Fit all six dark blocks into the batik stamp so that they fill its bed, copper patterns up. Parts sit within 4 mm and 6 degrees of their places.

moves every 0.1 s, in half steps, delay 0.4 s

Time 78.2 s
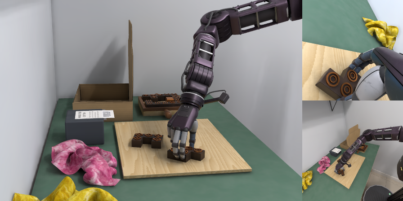C516 R525604494500600500449500414055t512504605i519570606m506572606r492533556l482533550e554532572

R502480499r500500498l501501498
R502464499t500518498r500500498
R501452502r500500498l500500498
R498456514500504500500
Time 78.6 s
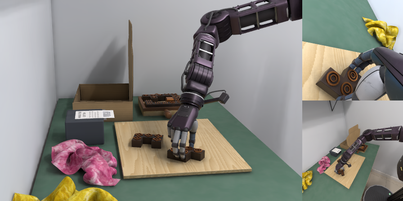C516 R525604494500600500449500414050t513507605i520570605m505570605r492534553l482533548e554532572

R496472535502508499500i499491499r500500498l500500498
R488482571502514499500e504480562
R482484603500522500500e512480589
R478488627500528500500t501518498r500501498l500501499
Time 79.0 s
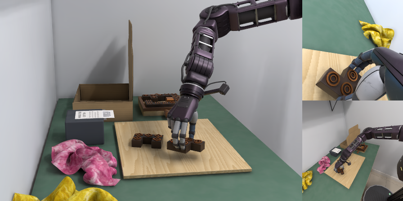C516 R525597494500600500448500414050t512507605i520570605m506570605r492534551l482533546e553528574

R477494635500530500500
R475498639500530500500
R476500641502530499500e544488595
R475498639502530499500e546484585
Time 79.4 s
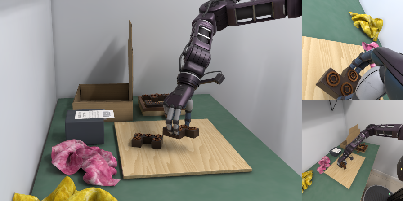C516 R522593510500600500438500421050t512507605i520570605m505570605r492534549l482534544e554524586

R475498639503530500500r499501499l500501499e549484578
R475500639501530502500e550486570
R476500638500530500500
R473498638500530500500
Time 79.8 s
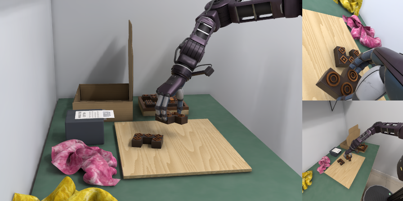C516 R517593539500600500423500436050t512507605i520570605m505570605r492534548l482535543e562523607

R473498638502530499500
R475498639503530500500
R475498639501530502500
R475500634501530502500e524492522
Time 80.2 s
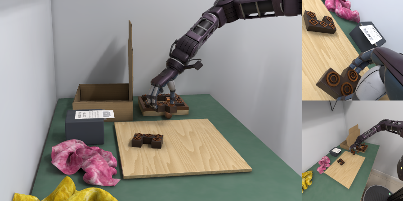C516 R511593567500600499412500453050t512507605i520570605m505570605r491535547l482535542e572520621

R478502621500528500500
R483502590500520500500
R489502558500514500500
R495500526
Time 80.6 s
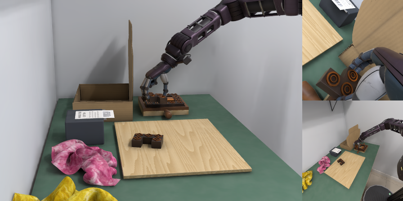C516 R506593595500600500404500473050t512507605i520570605m505570605r491535547l482535542e580518629

R500498507503502500500
R502498499
hold
hold
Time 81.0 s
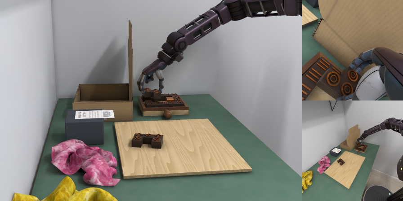C516 R503594612500600499401500485050t512507605i520570605m505570605r491535547l482535542e582518631

hold
hold
R504498495
hold
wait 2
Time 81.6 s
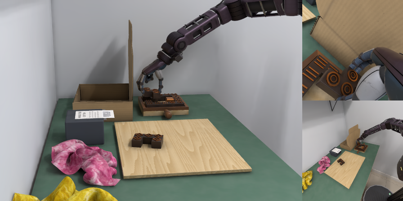C516 R503594613500600500401500485050t512507605i520570605m505570605r491535547l482535542e582518631

R500504497
R500512497500502500500
R500516497
R500514497
R502514499
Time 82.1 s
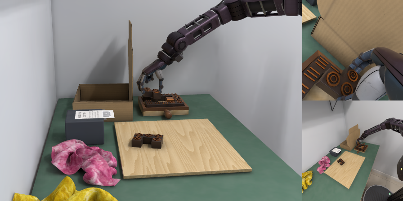C516 R503594612500600500401500485050t512507605i520570605m505570605r491535547l482535542e582518631

R503514498
R503516498
R502516499
R502516499
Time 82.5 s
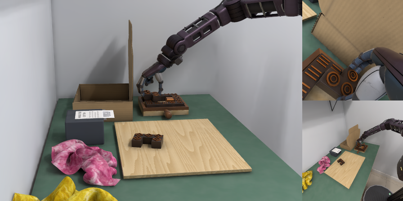C516 R502597612500600500401500486050t512507605i520570605m505570605r491535547l482535542e581519630

R500514497
R500508497501500502500
hold
hold
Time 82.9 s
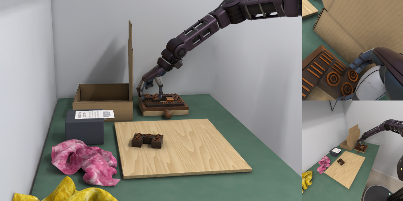C516 R503600612500600500401500486050t512507605i520570605m505570605r491535547l482535542e581521629

hold
Rt501510500i499496500m500495500
Rt500501500i500500501m500499500
Rt500498500i500502500m500502500
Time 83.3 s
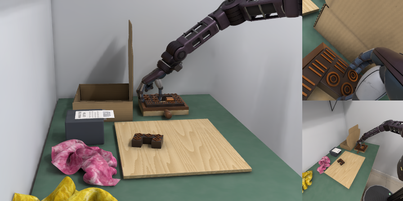C516 R502602612500600500401500486050t512507605i520569605m505570605r491535547l482535542e580522629

Rt500496500i500504500m500504500
Ri500505500m500505500
Ri500504500
hold
Ri500502499m500502500
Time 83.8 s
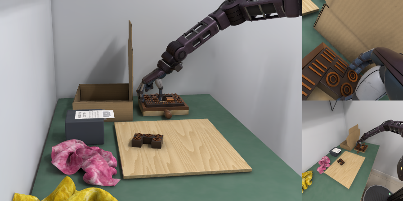C516 R502602612500600501401500486053t512505605i520570606m505570605r491535547l482535542e580522629

R503496498t500501500
R503490498i500501500
R500480497m500502500r500500501l500500501
R500470497m500501500l500499503
R504470489t500511500i500493500m500489500r500499509l501497507
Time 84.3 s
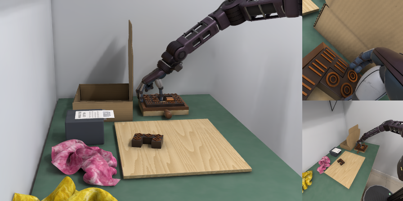C516 R502602612500600501401500486060t512502605i520575605m505574605r491535547l482535542e580522629

R509480476500502500500t500502500i500498500m500498500
R518490447500504500500t500507500i500495500m500496500r500499505
R527494412499508498500i500495500m500495500r500500502e494498495
R531494384500510500500t500503500m500495500l500500501
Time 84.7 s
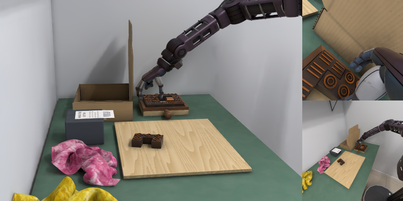C516 R502599612500600501401500486061t512502605i520576605m505576605r491535548l481535544e581521630

R529494368500510500500t500503500i500495500m500495500
R525498366500512500500t500504500i500498500m500498500
R518498364498512501500t501511499i500495500m500495499r500500498l500501498e448518447
R509500366500512500500t500502500i500498500m500498500r501500500l500501500e440518433
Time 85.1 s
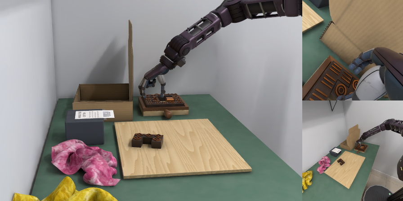C516 R505597603500600500401500489048t512510605i520570605m505570605r491534555l482532550e582520630

R497498367500510500500t500499500i501500500m500501500r500500501
R486500368500510500500i500501500r500500501l500500501
R475498371500510500500i500501500
R467498370500512500500t500499500e446518381
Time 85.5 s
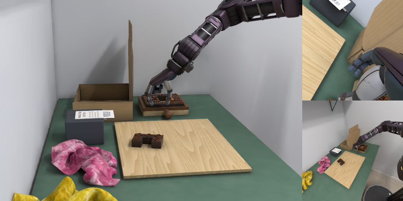C516 R510596576500600500400500497037t513515605i520565605m505564605r491534555l482533550e574523623

R458500371500512500500e454512372
R451500374498510501500e463514365
R448504381498510501500e478516364
R454506402500508500500
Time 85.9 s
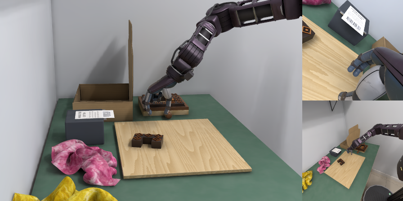C516 R507596550500600500400500504038t513514605i520565605m505565605r492534556l482533550e562528605

R468506431501506502500
R481504462
hold
hold
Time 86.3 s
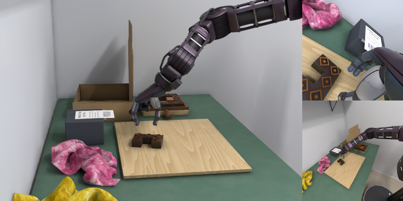C516 R498596525501600500401501512039t513514605i520565605m505565605r492534556l482533550e554531578

hold
hold
hold
hold
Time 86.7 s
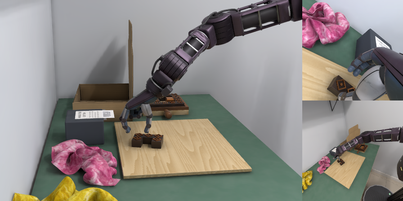C516 R493597516501600500401500515039t513514605i520565605m505565605r492534556l482533550e554532565

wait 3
R502510499
R503520500
R503526500
R502524499
R502518499
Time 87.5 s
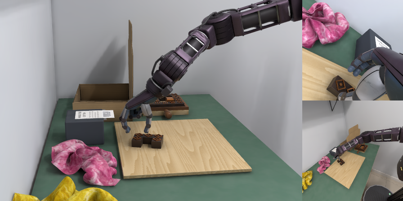C516 R493598516500600500401500515039t513514605i520565605m505565605r492534556l482533550e554533565

R502512499t500505500i500495500m500495500
R502504499
Rt500505500i500495500
Rt500505500i500495500m500495500
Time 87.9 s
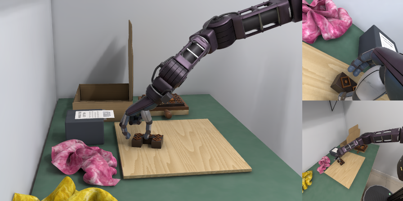C516 R493603516500600500401500515039t513514605i520565605m505565605r492534556l482533550e555535564

Rt500505500i500495500
Rt500505500i500495500m500495500
Rt500500499i500500499m500498500
Rt500508498i499497499m500498499r500500499l501500499
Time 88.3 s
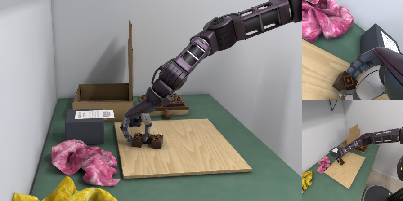C516 R493604516500600500401500515029t513519605i520560605m505561605r492534556l482533550e556536563

Rt501515496i499494498m500495498r500500497l501500498
Rt502520494i499491498m499493497
Rm499492497l500500498
R502490499i499490498r500500498l500500498
R502478499t501517495r500500498
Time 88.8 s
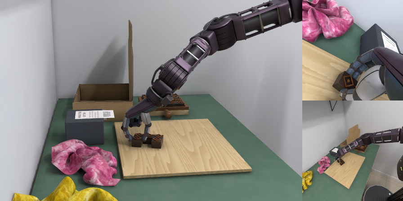C516 R493604516500600500401500515024t513521604i520557605m505557605r492534555l482533550e556536563

R502462499r500500498l501500498
R504452499500498500500
R513458510500492500500t502517495r500500498l500500498
R523474528500482500500e494474565
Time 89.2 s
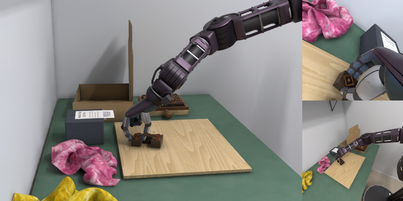C516 R493603516500600500401500515022t513522604i520557605m505557605r492534552l482533547e555536563

R545482556500462500500
R564482582500446500500r500501498l500501498
R577488602499434498500
R578494611500428497500
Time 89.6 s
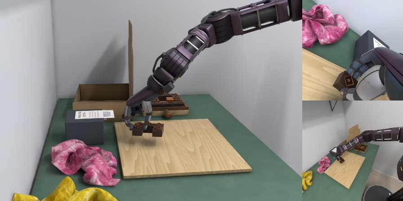C516 R494595517500600500401500511022t512522604i520557605m505557605r492534550l482533545e554532568

R572498616500426497500e560460640
R564500612500428497500r500501499l500501500e562452616
R548498597499440498500e551448584
R532498579499452498500e533448550
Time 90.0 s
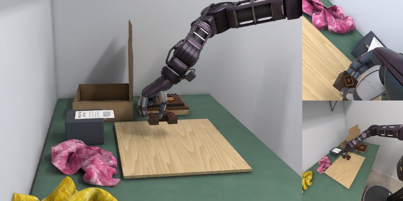C516 R506593534499600500403499474022t512522604i520557605m505557605r492534548l482534543e557527594

R522500569499458498500
R516498568500460500500e527476532
R513498570501462502500e540510540
R512498569500460500500e544540539
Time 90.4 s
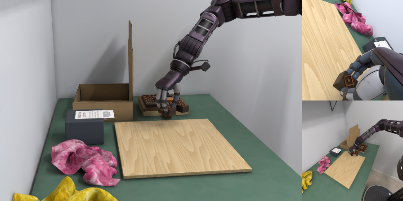C516 R517593555500600500424500435022t512522604i520557605m505557605r492535547l482535543e568519618

R510498570500460500500e542540533
R508500587500450500500
R503500610502438499500
R497500622500432500500
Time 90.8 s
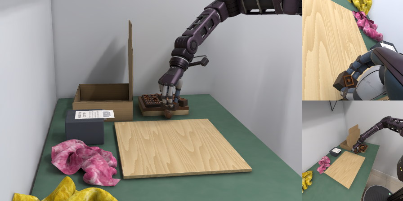C516 R520593569500600500444500417022t512522604i520557605m505557605r492535547l482535543e574514625

R494502625500432500500e472520473
R494502602500444500500e462514463
R494502569501460502500e464514465
R498502537503478500500e475510474
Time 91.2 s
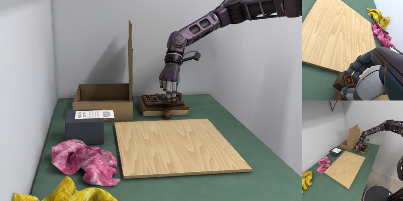C516 R521593588501600500478501402022t512522604i520557605m505557605r492535547l482535543e581521630

R500500513503490500500
R501498502
hold
hold
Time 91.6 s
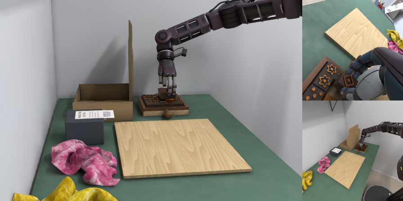C516 R520594607500600499512499401022t512522604i520557605m505557605r492535547l482535543e576525624

R502504499497500500500
R502508499493500500500
R504512499
R503510498496500501500
R502508499
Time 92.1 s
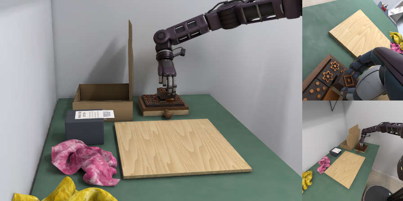C516 R520594608500600499514499401022t512522604i520557605m505557605r492535547l482535543e574525623

R501504502
R503504500504500502500
R503508498506500501500
R502510496507500502500
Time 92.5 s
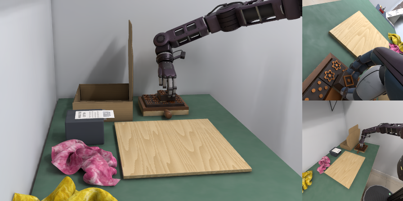C516 R520596608500600495514496401022t512522604i520557605m505557605r492535547l482535543e574528621

R502508496506500501500
R500504497
R502500499503500500500
hold
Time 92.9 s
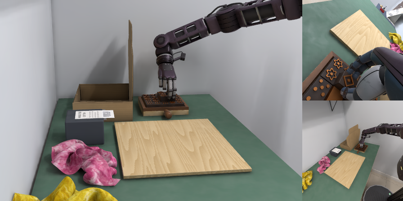C516 R520598608499600497514497401022t512522604i520557605m505557605r492535547l482535543e574528621

hold
hold
Rt500508498i499495499m500496499
Rt500499500i500499500m500499500
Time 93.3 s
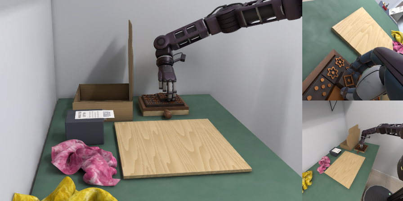C516 R520599608499600499514499401022t513522604i520557605m505557605r492535547l482535543e574529621

Rt500498500i500502500m500502500
R502500499t500496500i500505500m500504500
Rm500505500
Rm500502500
Rt500498500i500503500
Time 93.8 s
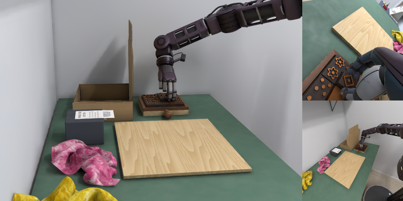C516 R520599608499600500514500401024t512521604i520557606m505558605r492535547l482535543e574529621

Ri500503500
R502496499t501498500
R503488498i500503500
R501474502500504500500t500487500i500513500m500512500r500500503l501498502
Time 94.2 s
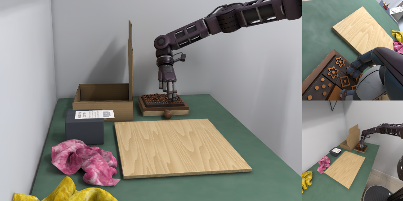C516 R520599608499600500514500401031t512518604i520561605m505561605r492535547l482535543e574529621

R499458508500510500500t500477500i500522500m500524500r500499503l500499502
R494446522500520500500t500478500i500521500m500526500r500499506l500498505
R490438540500534500500t500484498l500499503
R487432552499544498500i500505498
R485422556499546498500r500500502l500500501e525458526
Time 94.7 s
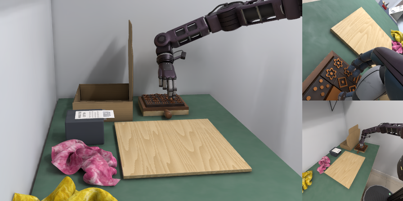C516 R520596609499600500513500401046t513510605i520570606m505568605r492535549l482534544e575527622

R488426547500540497500l500500501e518464521
R492444533502528499500t500499500r500500502l500500501e516474515
R498468517500516500500l501500502
hold
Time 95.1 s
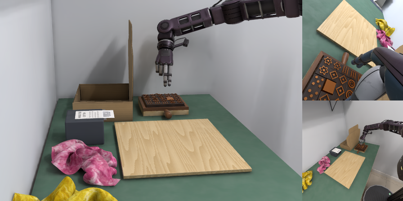C516 R518583617500600500489500401081t513491603i520586605m505589605r492534553l482533547e579522628

hold
hold
hold
hold
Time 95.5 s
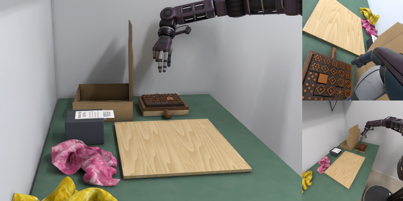C516 R516574623500600500471500404081t513489603i520585605m505589605r492534555l482533549e582516631

hold
hold
hold
hold
